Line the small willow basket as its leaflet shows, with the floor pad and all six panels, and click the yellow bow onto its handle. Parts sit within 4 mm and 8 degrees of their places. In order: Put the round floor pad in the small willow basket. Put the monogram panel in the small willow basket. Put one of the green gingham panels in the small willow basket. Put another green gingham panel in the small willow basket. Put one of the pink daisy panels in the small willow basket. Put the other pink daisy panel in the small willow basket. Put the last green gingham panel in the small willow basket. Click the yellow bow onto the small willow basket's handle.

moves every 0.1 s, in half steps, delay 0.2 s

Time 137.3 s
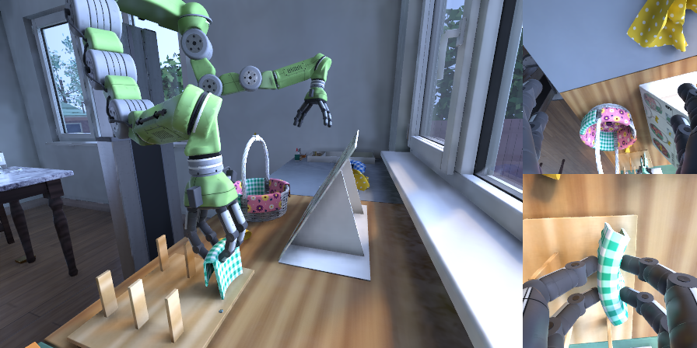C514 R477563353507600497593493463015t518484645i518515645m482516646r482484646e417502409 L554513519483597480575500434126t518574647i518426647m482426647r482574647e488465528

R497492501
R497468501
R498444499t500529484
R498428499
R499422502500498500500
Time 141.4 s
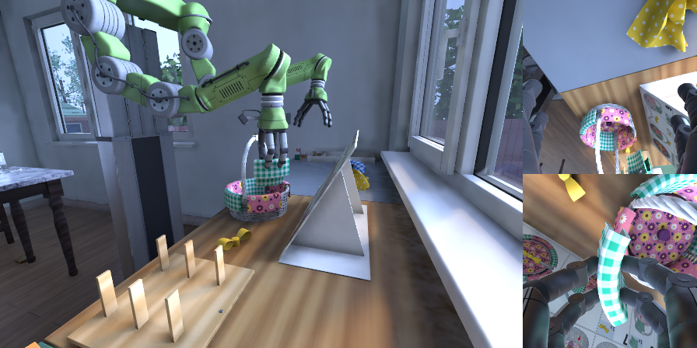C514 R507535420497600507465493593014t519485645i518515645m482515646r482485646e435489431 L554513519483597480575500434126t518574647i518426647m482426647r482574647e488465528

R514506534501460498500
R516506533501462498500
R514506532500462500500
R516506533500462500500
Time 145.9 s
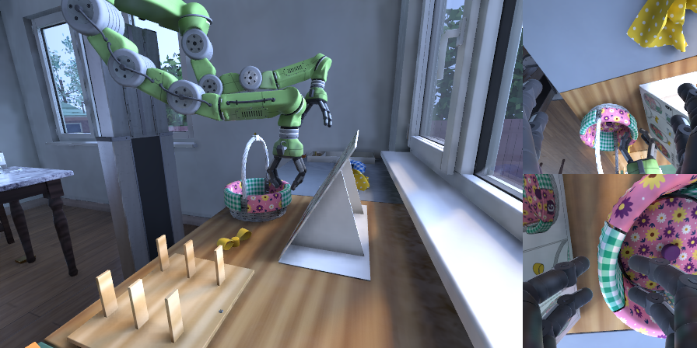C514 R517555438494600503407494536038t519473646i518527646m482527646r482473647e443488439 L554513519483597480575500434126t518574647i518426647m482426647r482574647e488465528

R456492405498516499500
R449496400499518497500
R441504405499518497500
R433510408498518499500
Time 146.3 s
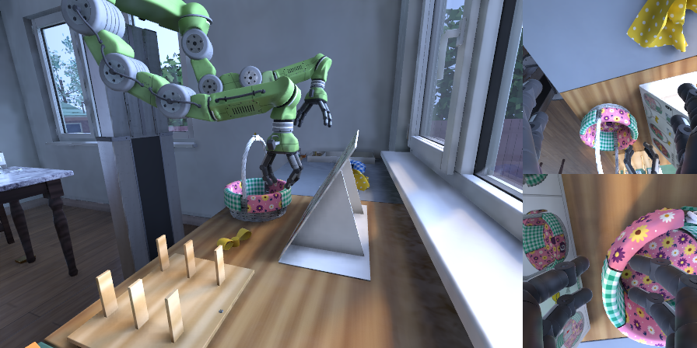C514 R510552421496600502411495545038t519473647i518527646m482527646r482473647e435493432 L554513519483597480575500434126t518574647i518426647m482426647r482574647e488464528

R427522417498520499500
R423532426496520498500
R422544438496520498500
R425548452496520498500
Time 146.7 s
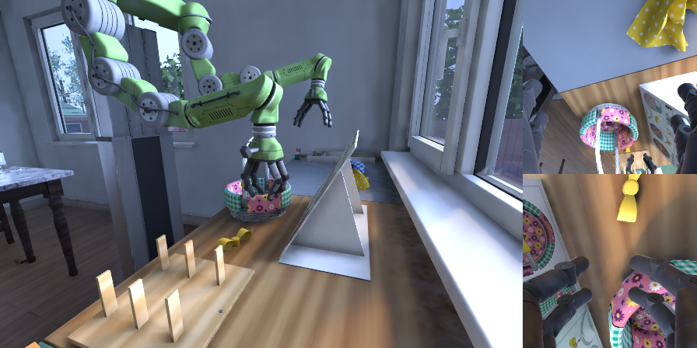C514 R496555402498600502418497558038t519473647i518527646m482527646r482473647e422499427 L554513519483597480575500434126t518574647i518426647m482426647r482574647e489465528

R434546465498516499500
R449536476498512499500
R471520486
hold
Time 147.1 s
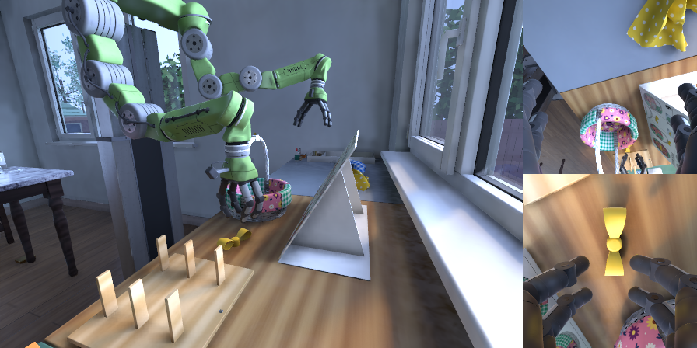C514 R482565393500600501426499568038t519473647i518527646m482527646r482473647e412505427 L554513519483597480575500434126t518574647i518426647m482426647r482574647e489465528

hold
hold
hold
R497498501
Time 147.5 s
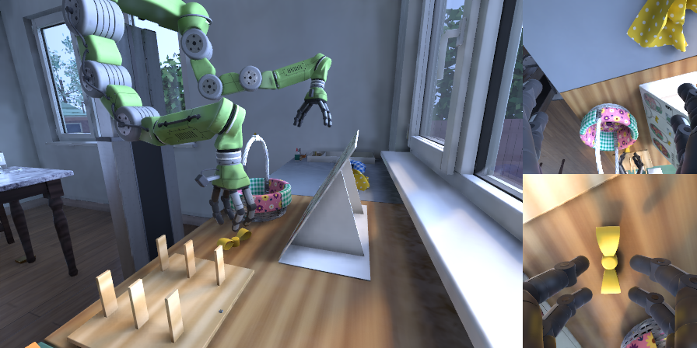C514 R480566392500600500428500569038t519473647i518527646m482527646r482473647e411505427 L554513519483597480575500434126t518574647i518426647m482426647r482574647e489465528

hold
R497500501
hold
hold
hold
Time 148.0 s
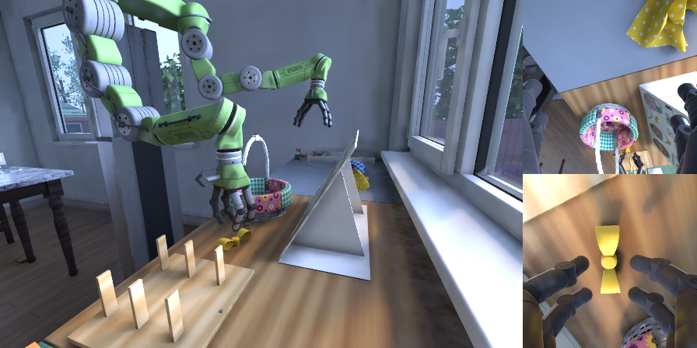C514 R480567392500600500428500569038t519473647i518527646m482527646r482473647e411505428 L554513519483597480575500434126t518574647i518426647m482426647r482574647e489465528

R498524499500502500500t500505500i500496500m500496500r500505500
R498548499
R497554501t500505500m500496500r500505500
R500542500t500505500i500496500m500496500r500505500
R498524499t500505500m500496500r500505500
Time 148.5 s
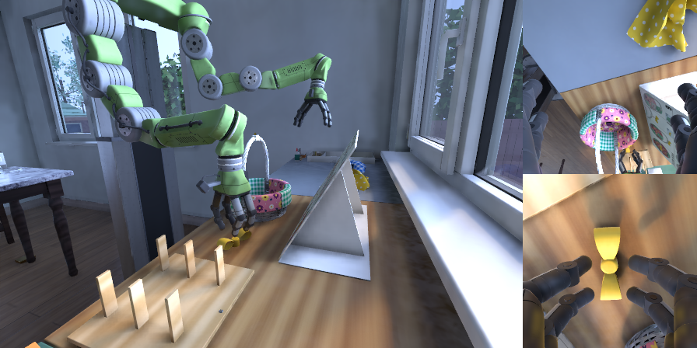C514 R480573392499600500428499570031t519477646i518524646m482524646r482477647e412506427 L554513519483597480575500434126t518574647i518426647m482426647r482574647e489465528

R498506499499500497500t500505500i500496500m500496500r500505500
R496502500t500505500i500496500m500496500r500505500
Rt500505500m500496500r500505500
R498502499t500505500i500497500m500496500r500505500
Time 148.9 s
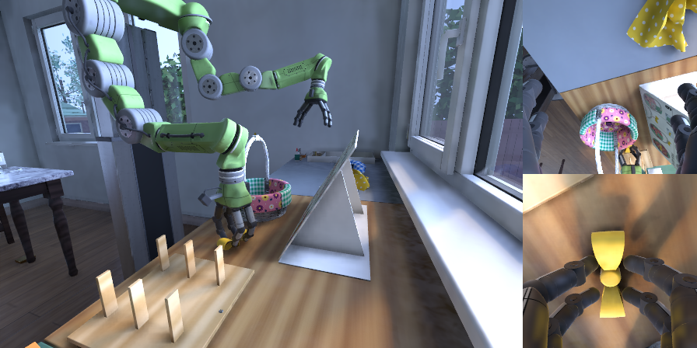C514 R480578392500600500428500570021t519483646i518520646m482519646r482483647e411507427 L554513519483597480575500434126t518574647i518426647m482426647r482574647e489465528

Rt500501500i500499500m500499500r500502499
R497502501t500512494i500482493m500482492r500519491
Rt500523487i500465482m500465481r500534480
Rt500530481i500457472m500456471r500543470
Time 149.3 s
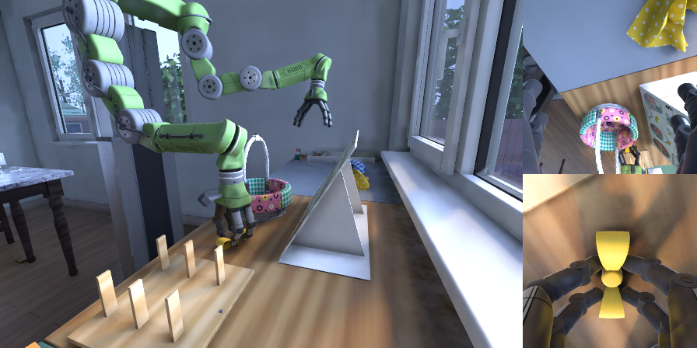C514 R480578392500600500428500570014t519487646i518518646m482517646r482486646e411507427 L554513519483597480575500434126t518574647i518426647m482426647r482574647e489465528

Ri500458473r500541472
R498494499m500458472
R498470499
R501442503
R511420511500498500500
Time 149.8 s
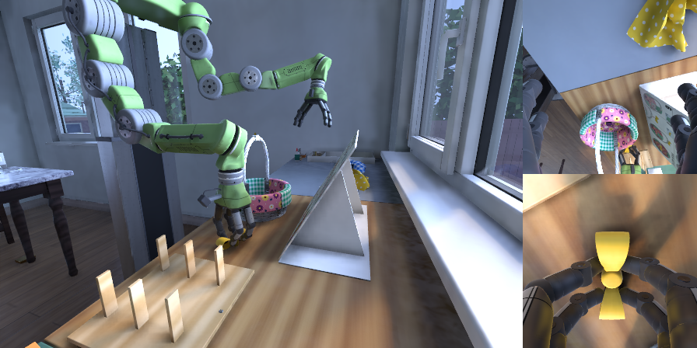C514 R480577392500600500428500570012t518489645i518517645m482516645r482487645e411506427 L554513519483597480575500434126t518574647i518426647m482426647r482574647e489465528

R519408521
R528402532502496501500
R535406539502494501500
R540410543501492503500
